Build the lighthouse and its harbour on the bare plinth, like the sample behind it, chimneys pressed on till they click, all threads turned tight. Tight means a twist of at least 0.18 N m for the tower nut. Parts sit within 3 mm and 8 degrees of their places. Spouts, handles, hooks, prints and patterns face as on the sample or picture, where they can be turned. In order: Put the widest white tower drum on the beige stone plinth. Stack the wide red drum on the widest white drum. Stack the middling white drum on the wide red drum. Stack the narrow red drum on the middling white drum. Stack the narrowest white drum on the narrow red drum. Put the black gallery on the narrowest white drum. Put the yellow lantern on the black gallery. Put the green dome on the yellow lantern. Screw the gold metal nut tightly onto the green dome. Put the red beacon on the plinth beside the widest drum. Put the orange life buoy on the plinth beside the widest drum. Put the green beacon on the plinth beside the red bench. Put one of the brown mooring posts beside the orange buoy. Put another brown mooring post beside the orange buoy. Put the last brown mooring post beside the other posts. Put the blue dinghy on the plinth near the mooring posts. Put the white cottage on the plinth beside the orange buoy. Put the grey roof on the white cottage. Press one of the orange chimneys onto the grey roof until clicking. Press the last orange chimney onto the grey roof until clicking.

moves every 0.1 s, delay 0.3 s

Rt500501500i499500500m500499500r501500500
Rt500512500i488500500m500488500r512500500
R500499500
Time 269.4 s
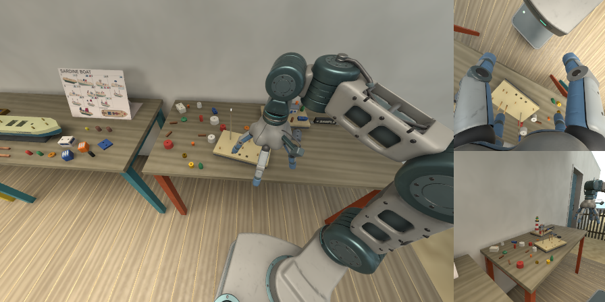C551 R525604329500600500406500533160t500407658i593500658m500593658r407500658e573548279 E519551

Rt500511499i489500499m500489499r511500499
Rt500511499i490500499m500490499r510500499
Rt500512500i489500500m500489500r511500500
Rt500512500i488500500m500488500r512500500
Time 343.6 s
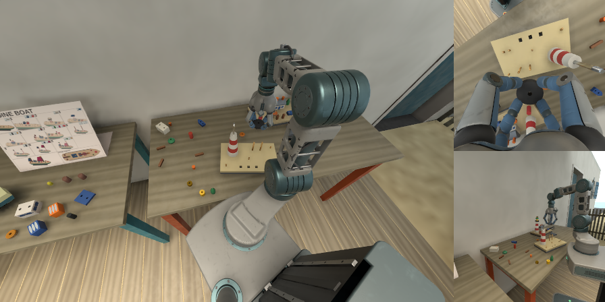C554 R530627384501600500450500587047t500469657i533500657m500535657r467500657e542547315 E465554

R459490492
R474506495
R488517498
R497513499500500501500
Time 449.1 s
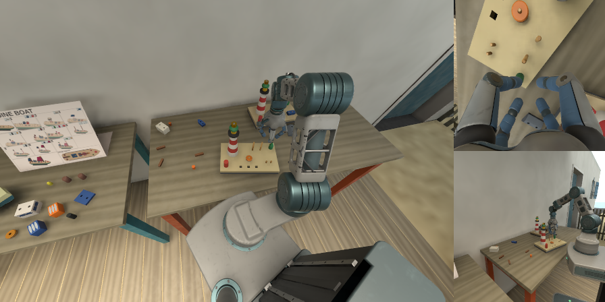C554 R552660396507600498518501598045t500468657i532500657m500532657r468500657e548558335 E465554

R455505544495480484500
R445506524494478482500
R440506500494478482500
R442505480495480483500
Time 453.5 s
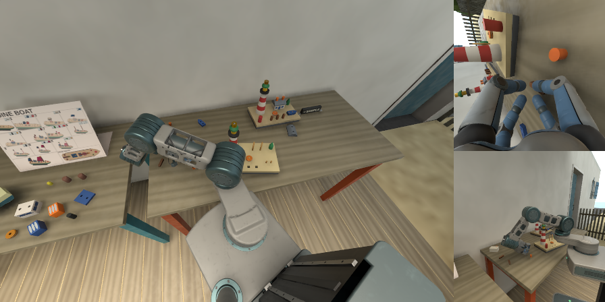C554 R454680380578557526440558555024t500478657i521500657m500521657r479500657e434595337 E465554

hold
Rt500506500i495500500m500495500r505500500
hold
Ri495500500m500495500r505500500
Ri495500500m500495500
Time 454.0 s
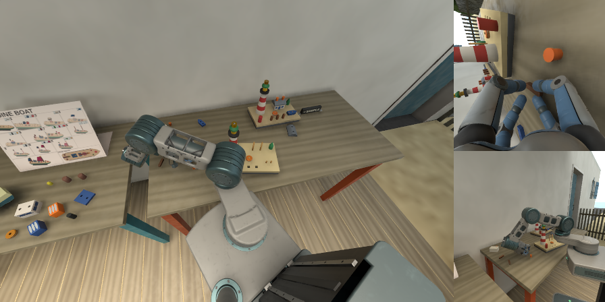C554 R454682380578557526439558554025t500478657i522500657m500522657r479500657e434596337 E465554

Ri495500500m500495500
Ri495500500m500495500
Ri494500499m500493498
Ri493500498m500492497
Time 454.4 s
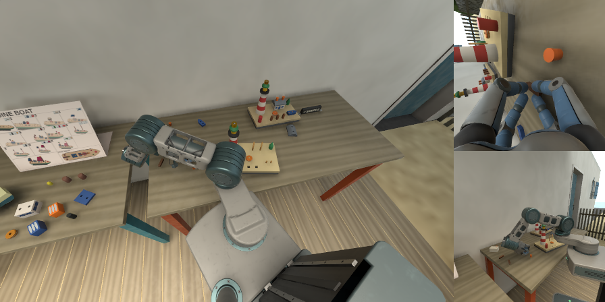C554 R454682380578557526439558554017t500484657i520500659m500519659r484500658e434596337 E465554

Rm500492497
hold
hold
R501487498500500501500
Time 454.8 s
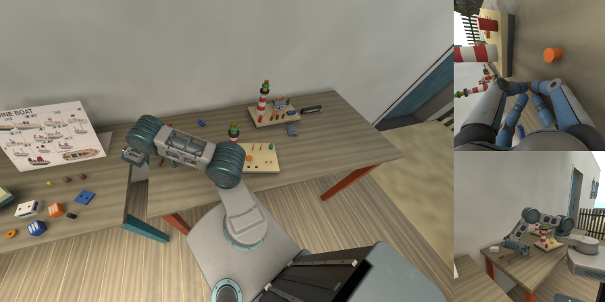C554 R454682380578557526439558554016t500484657i519500660m500519660r484500657e434596337 E465554

R503474495499500503500
R510464486498501510500
R519462476498503517500
R529467465496505523500
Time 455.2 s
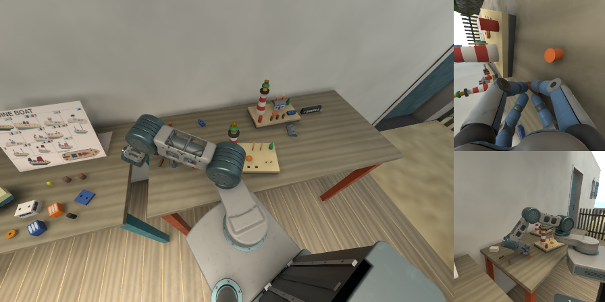C554 R455678379577558526439557554015t500484657i519500660m500518660r484500657e437590336 E465554

R535475459495505527500
R539480459494505529500
R541482464494506530500
R542483472493506530500
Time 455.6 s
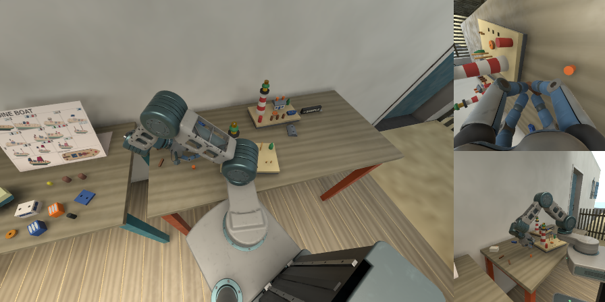C554 R463664367559578521427541555015t500484657i519500660m500518660r484500657e474563331 E465554

R545484479493506530500
R549484487493506531500
R551485494493506531500
R553485502494505530500
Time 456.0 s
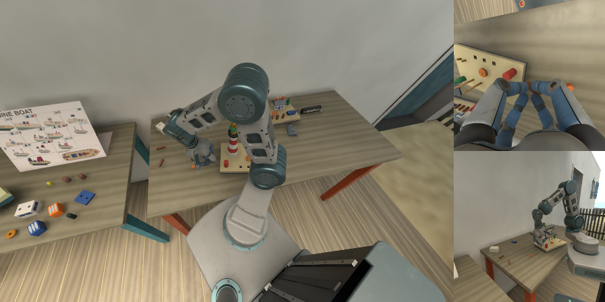C554 R478658354526596513420514558015t500484657i519500660m500518660r484500657e511550325 E465554

R554488509494505529500
R555498514495505528500e516504489
R552510516496505526500
R541526510497504521500
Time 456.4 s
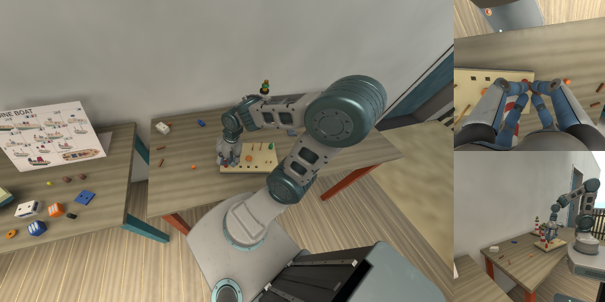C554 R498652350482598504425484564015t500484657i519500660m500518660r484500657e548547303 E465554

R523535507499503512500
R506533503499501504500
R501524500
R501513500
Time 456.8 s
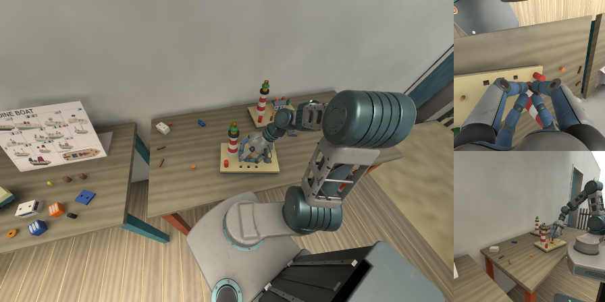C554 R517655356448585500439463570015t500484657i519500660m500518660r484500657e556551307 E465554

hold
hold
hold
R500500500
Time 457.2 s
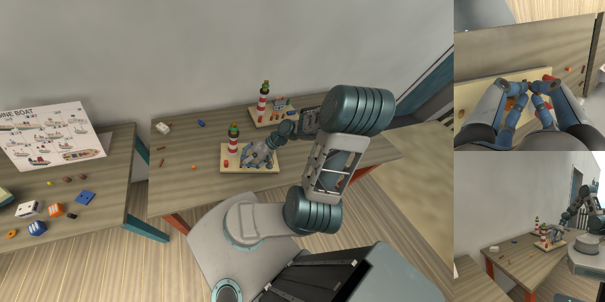C554 R519666356445583500442461571015t500484657i519500660m500518660r484500657e559555316 E465554

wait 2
R500501500
R499504500500498500500
R499505501500497500500
R500506501500498500500
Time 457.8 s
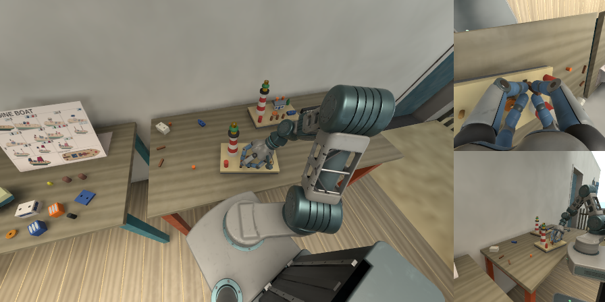C554 R519666356445584500441461571015t500484657i519500660m500518660r484500657e559555316 E465554

R500506500
R500505500
R500504500
R500504500
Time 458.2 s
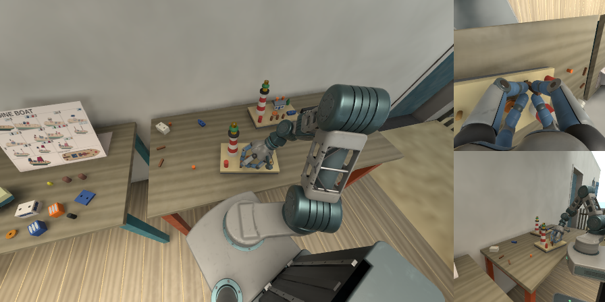C554 R519668356445583499439461569015t500484657i519500660m500518660r484500657e559556319 E465554

Rm500498499
Ri497500499m500497499
R499500500m500496498
Rm500495498
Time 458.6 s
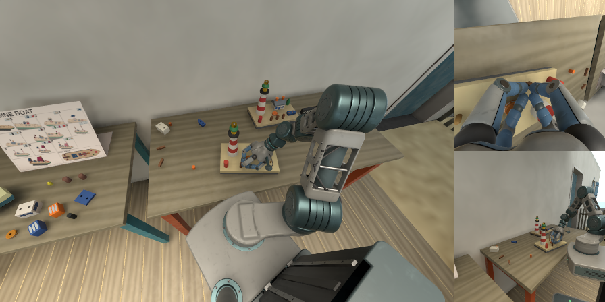C554 R519670356445583499439461569010t500484657i514500658m500513658r484500657e560557320 E465554

hold
R500500500
hold
hold
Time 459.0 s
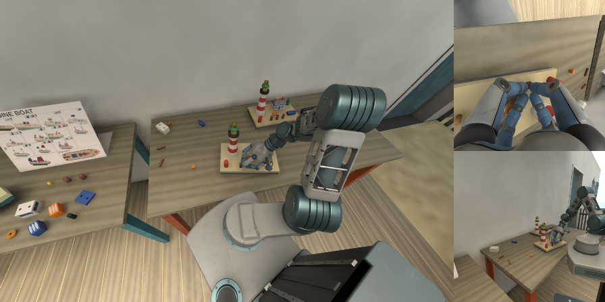C554 R519670356445583499439461569010t500484657i514500659m500513658r484500657e560557320 E465554

R499501500
R499504500
R500506500
R500500500
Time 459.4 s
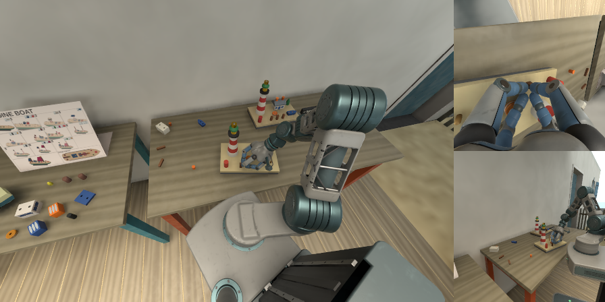C554 R519670356445583499439461569010t500484657i514500659m500513658r484500657e560557320 E465554

hold
hold
hold
hold
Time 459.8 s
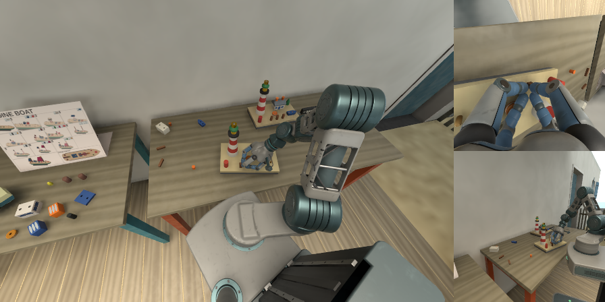C554 R519671356445583499440461569010t500484657i514500659m500513658r484500657e560557321 E465554

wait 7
Ri505500500m500505500
hold
hold
Ri505500500m500505500
Ri505500500m500505500
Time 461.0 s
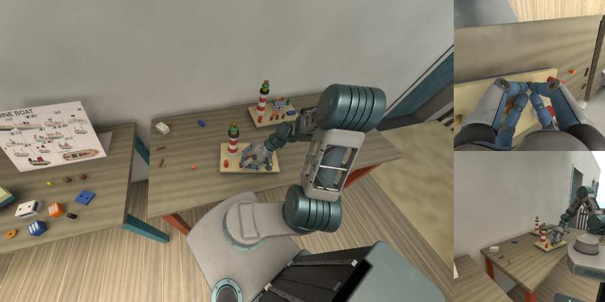C554 R519670356445583499439461569012t500484657i517500658m500515658r484500657e560557320 E465554

Ri505500499m500505499
Ri505500499m500505499
Rm500505499
Ri503500500m500504500
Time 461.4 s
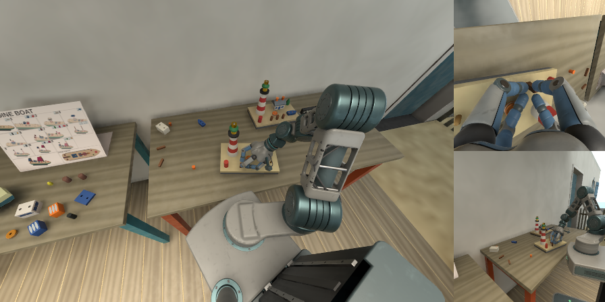C554 R519670356445583499439461569018t500484657i522500658m500521658r484500657e560557320 E465554

hold
Ri501500500
hold
hold
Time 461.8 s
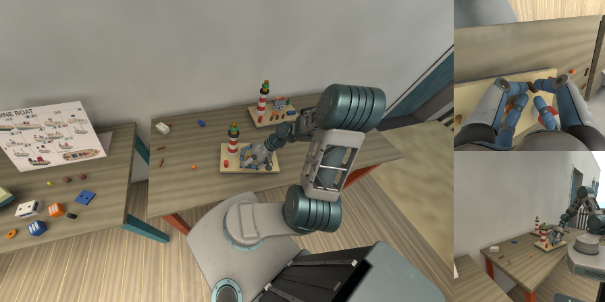C554 R519670356445583499439461569022t500484657i526500658m500525657r484500657e560557320 E465554

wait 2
R507489500t500487500i503500500m500503500r487500500
R510477500501499499500t500484500i506500500m500506500r484500500
R496470497504496496500r486500500
R476470495507492491500
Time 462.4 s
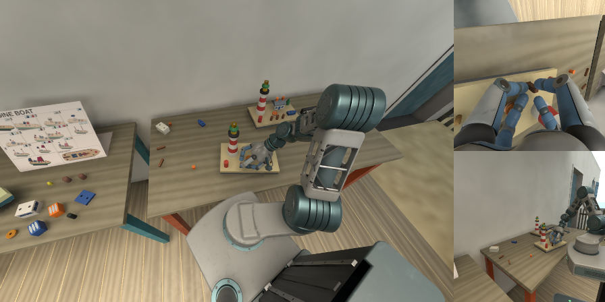C554 R519670356445583499439461569023t500484657i526500658m500526657r484500657e560557320 E465554

R455482493511488486500
R443497490515485482500
R439505490516484481500
R439507491517484480500
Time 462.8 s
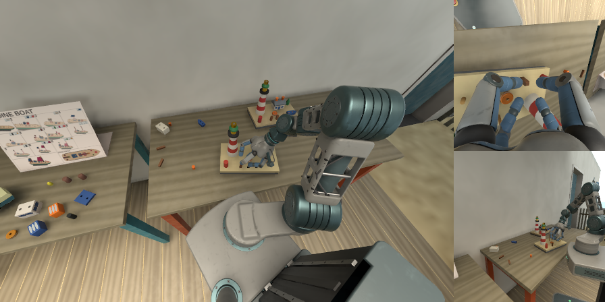C554 R515658355453588501430462561044t500468657i532500658m500531657r469500658e552549305 E465554

R438508492517483480500e462502521
R437508494517483481500
R438508496517484481500
R439509500517484481500
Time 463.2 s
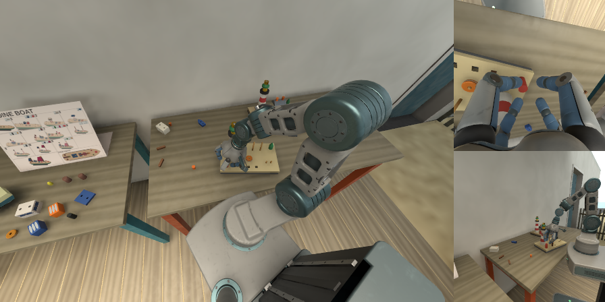C554 R493660352476596513411473537045t500468657i532500658m500532657r468500658e544547306 E465554

R440510503517484481500
R440510505517484481500
R440511509517484481500
R441512512517484480500
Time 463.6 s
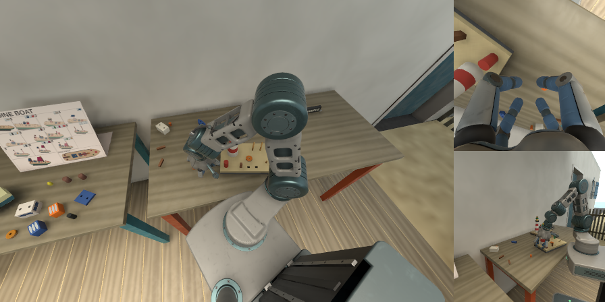C554 R463664351500593537400498505045t500468657i532500658m500532657r468500658e507554315 E465554

R442511514517484480500
R445511515517484481500
R452512515515486483500
R459512513513488486500
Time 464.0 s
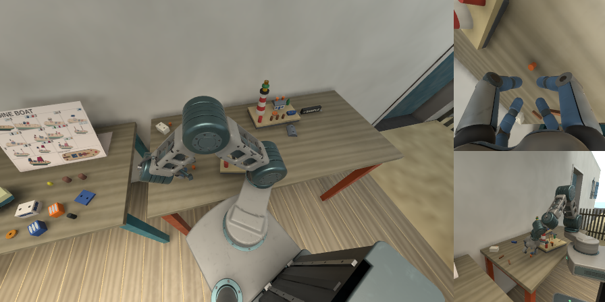C554 R441667355512581557404524486045t500468657i532500658m500532657r468500658e480565313 E465554

R470512511510491489500
R480512508506494493500
R491508506503496496500
hold
